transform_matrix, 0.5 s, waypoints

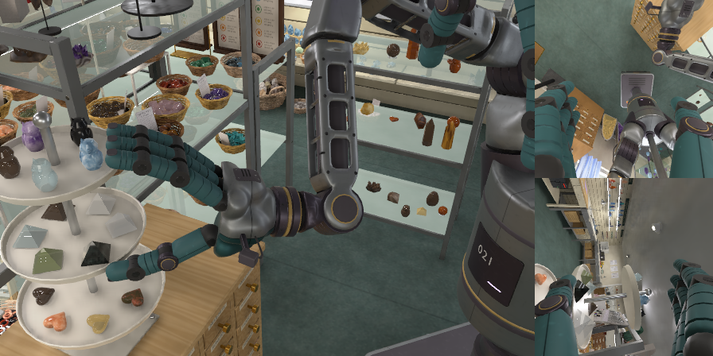R 934 3 393, 98 -9 19, -19 0 98, 202, tips 0 -121 231, 37 117 235, 0 117 235, -37 117 235. L 508 221 631, 0 0 -100, 0 -100 0, 202, tips 0 120 232, 37 -117 234, 0 -117 234, -37 -117 234. Camera 911 648 889, -25 -77 -58, -95 31 -1
right matrix: 0.088 -0.189 0.978 0.934 0.996 0.003 -0.089 0.003 0.014 0.982 0.188 0.393; gripper: 0.202; thumb: 0.000 -0.121 0.231; index: 0.037 0.117 0.235; middle: 0.000 0.117 0.235; ring: -0.037 0.117 0.235
left matrix: 1.000 0.000 -0.003 0.508 0.000 -1.000 -0.003 0.221 -0.003 0.003 -1.000 0.631; gripper: 0.202; thumb: 0.000 0.120 0.232; index: 0.037 -0.117 0.234; middle: 0.000 -0.117 0.234; ring: -0.037 -0.117 0.234

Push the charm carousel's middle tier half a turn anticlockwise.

right matrix: -0.050 -0.207 0.977 0.869 0.999 -0.003 0.051 -0.074 -0.008 0.978 0.207 0.394; thumb: 0.000 -0.118 0.232; index: 0.037 0.116 0.235; middle: 0.000 0.116 0.235; ring: -0.037 0.116 0.235
left matrix: 1.000 0.001 -0.001 0.507 0.001 -1.000 0.000 0.220 -0.001 0.000 -1.000 0.631
